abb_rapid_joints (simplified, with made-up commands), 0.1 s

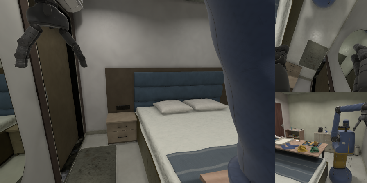R joints 166 1 -140 82 -80 80 50, 642 -18 540, 0 0 -100, 0 100 0, 152, tips 0 -92 177, 15 90 178, -15 90 178. Torso joints 455. Base. Head -32 13. Camera 133 -51 524, 83 -51 -22, -52 -85 0
MoveAbsJ [165.7,1.3,-139.6,81.6,-79.9,79.7,49.6], v10, fine, tool0;
g_MoveTo 152.3;
Set_thumb [0.0,-91.8,176.7];
Set_index [15.2,90.1,178.2];
Set_middle [-15.2,90.1,178.2];
Set_torso [455.4];
Set_base [0.0,0.0,0.0];
Set_head [-31.6,12.5];

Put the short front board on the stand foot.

Set_base [-55.8,12.0,-1.2];
